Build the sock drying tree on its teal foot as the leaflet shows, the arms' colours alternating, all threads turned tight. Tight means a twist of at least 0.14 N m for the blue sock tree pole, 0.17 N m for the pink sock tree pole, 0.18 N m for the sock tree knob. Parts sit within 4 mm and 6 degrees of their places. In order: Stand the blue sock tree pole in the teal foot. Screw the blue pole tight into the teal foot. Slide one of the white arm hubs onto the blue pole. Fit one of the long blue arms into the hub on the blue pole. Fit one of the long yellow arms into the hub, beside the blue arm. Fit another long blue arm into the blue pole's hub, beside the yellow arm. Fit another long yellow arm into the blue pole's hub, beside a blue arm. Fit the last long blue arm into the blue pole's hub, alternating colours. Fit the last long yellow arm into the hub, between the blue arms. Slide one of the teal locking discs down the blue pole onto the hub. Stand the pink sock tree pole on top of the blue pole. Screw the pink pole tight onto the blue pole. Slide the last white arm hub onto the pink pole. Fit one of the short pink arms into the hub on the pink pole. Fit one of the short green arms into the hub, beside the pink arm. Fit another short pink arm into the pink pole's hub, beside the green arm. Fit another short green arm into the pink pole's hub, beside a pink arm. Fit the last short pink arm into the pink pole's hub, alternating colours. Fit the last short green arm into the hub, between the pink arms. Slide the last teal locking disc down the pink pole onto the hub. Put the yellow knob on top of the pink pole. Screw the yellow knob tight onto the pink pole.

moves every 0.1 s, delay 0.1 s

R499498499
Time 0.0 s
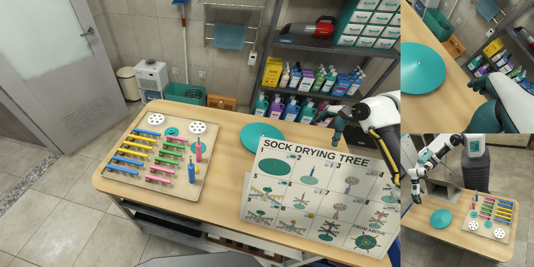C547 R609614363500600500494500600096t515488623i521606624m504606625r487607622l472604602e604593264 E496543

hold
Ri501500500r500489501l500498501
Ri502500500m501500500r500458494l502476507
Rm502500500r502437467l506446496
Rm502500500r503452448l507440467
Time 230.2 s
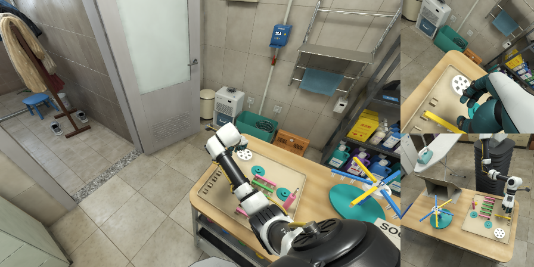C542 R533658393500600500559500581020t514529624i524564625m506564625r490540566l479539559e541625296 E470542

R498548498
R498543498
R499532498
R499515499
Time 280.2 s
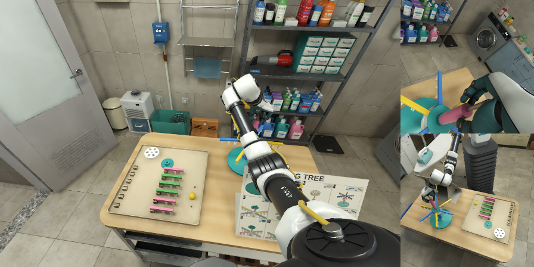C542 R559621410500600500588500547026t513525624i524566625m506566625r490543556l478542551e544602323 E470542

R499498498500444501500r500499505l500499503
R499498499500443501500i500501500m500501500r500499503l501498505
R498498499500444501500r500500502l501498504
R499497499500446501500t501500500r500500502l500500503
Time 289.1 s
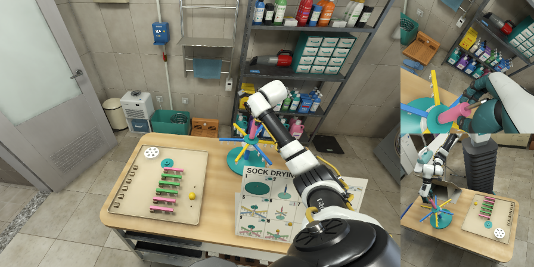C542 R559621411499600500537500593018t514529624i524563625m507562625r490541557l478541552e570600313 E470542

R498498500499563499500t503511497i499496499m500499499
R498498500499560499500t504510498i499497499r500501499
R498498500499554499500m500501500r499501499
R499498499499548499500t505510498
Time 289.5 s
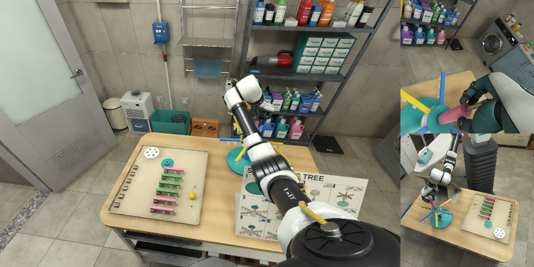C542 R560621411499600500592500538019t513528625i524562625m506562624r490542556l478542551e544602323 E470542

R499497499500532499500t506510498m500499500
R499497499500516499500t506511497r500501500
hold
Rm500498499
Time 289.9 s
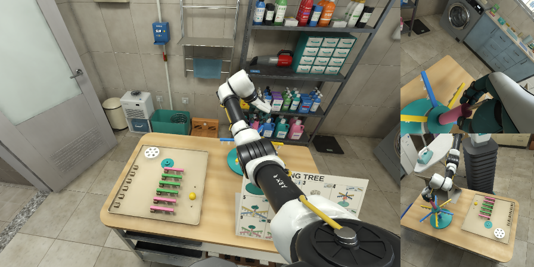C542 R560621411501600501600499502019t513529624i524562625m506563625r490543556l478542551e533592331 E470542

Rt506511497m500497499
R499498499499498501500t503507498i500498499m500499499
R499498499499496501500t500501500i500499500m500500501
R499498499499488501500t500498500i500502500m500502500
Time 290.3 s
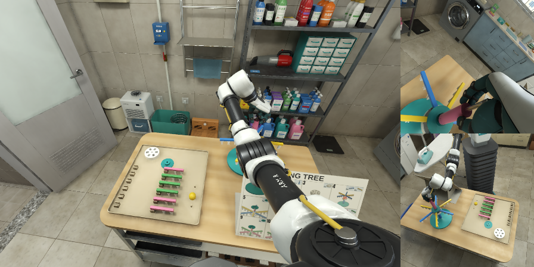C542 R559621411501600500600499503020t514528624i524562625m506563625r490543556l478542551e533592331 E470542

R499498499500473501500t500496500i500504500m500504500
R499498498500459500500
R500498497500450500500
R500498497499446500500i500502500m500501500r500499502l500499501
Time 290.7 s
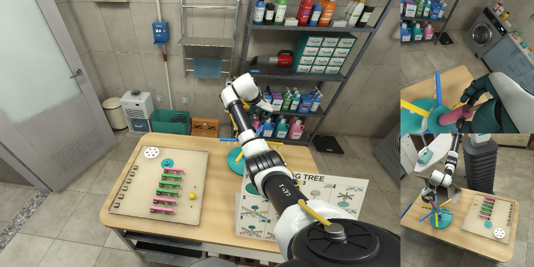C542 R559621411500600501591499540027t514524624i524566625m506566625r490543556l478542551e540599325 E470542

R499498498499445500500t501501500r500500504l501497503
R498498498500444501500
R498498499500444501500m500501500r500500503l501499505
R499498498500443501500r500497504
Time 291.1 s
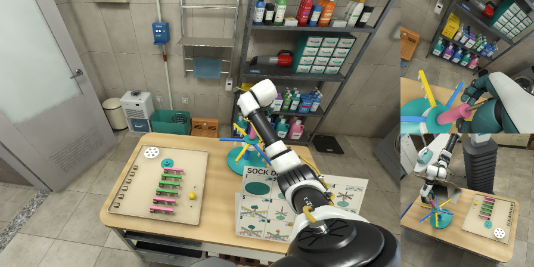C542 R559621411501600500532500595027t514525624i524568625m506567625r490543560l479539555e567601313 E470542

R499497498500446501500
R499497499500449502500r500498503l500500502
R499497500500453502500r500500502l500500502
R500498500500454502500r500500502
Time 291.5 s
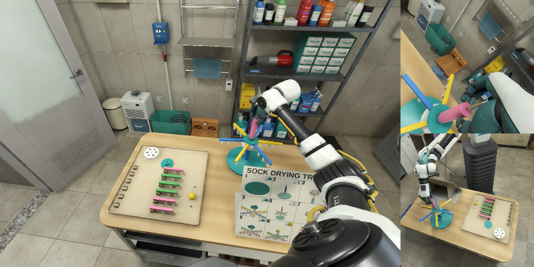C542 R558621411501600500472500596028t514525624i524568625m506568625r490540564l479539558e580592311 E470542

R500497500500456501500
R500498500500458501500r500500501
R499498499500459500500
R498498498500466500500
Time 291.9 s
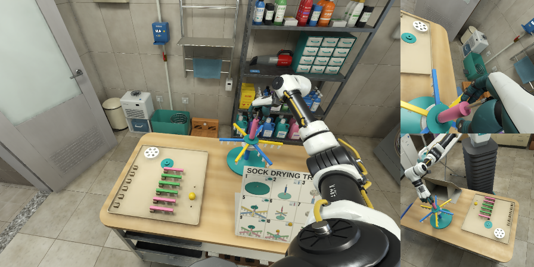C542 R559621411500600500424500565028t514525624i524568625m506568625r490540566l478539559e576587317 E470542

R497497498500480500500
hold
R500498497
hold
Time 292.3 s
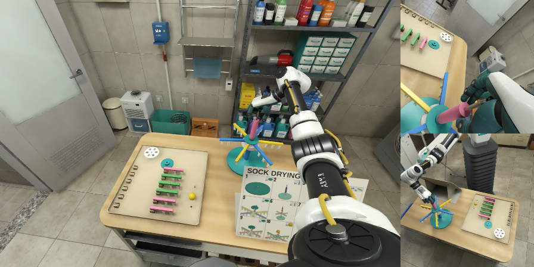C542 R559621411500600500410500544028t514525624i524568625m506568625r490540566l478539559e567583325 E470542

Rt501505500i500496500m500496500
R500498497
R499498497500501500500t500505500i500496500m500496500
R500498497500502500500t500504499i500499500m500499500
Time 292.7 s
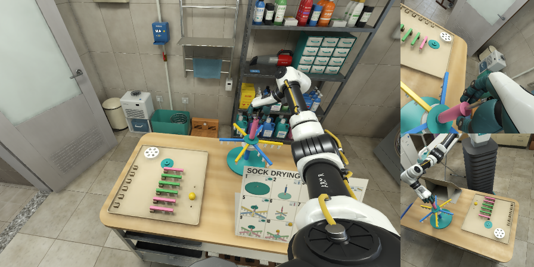C542 R559621411500600500411500545021t515528625i524565625m506564625r490540566l478539559e567583325 E470542

R500498497500504500500t501513496i499495498m500496498r500501498l500500499
R500498497500510500500t503522493i498490497m500492497r500500497l501500497
R500498498500518500500t503520493r500500497
R500497498500529500500i498489497m499492497r500500497l501501497
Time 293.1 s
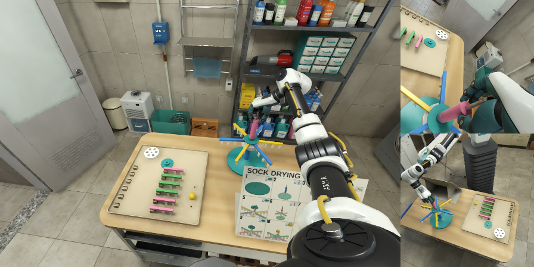C542 R559621410500600500415501553017t514531624i524565625m506563624r490540564l479539557e569585323 E470542

R500497498500538500500t503518494i499489497r500500497
R499498497501543500500t502511497i499492498m500496499r500500497l500501498
R498498498501544500500t502510497r500500497l500500498
R498498498501544500500t502511497l500500498
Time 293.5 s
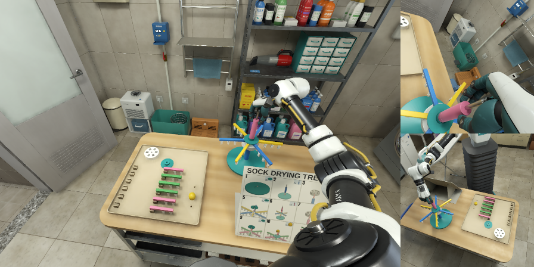C542 R559621410500600500450501587017t514531624i524565625m506563625r490540560l479540554e580588313 E470542

R498498499500547500500t503513497m500495498r500501497l500501498
R498498499500553500500t503513496l500501498
R499498500500559500500t503512496m500496498
R499498500500562500500t503511497i499493498r500501499l500501499
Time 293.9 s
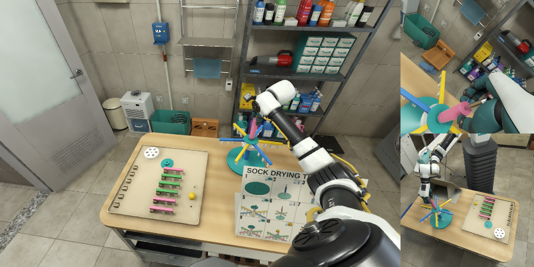C542 R559621410500600500513500599018t514531624i524564625m506562624r490541557l478541552e577596311 E470542

R499498500500563500500m500497499
R498498499499563499500t503514496r499502499
R498498499499561499500t503514496
R498498499499556499500
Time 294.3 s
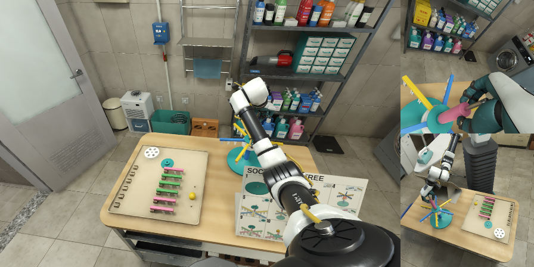C542 R560621411499600501581501558018t514529624i524563625m506561624r490543556l478542551e552604319 E470542

R499498499499551499500
R499498499499536499500
R499497499499519499500
Rt506513497i499496499m500498499
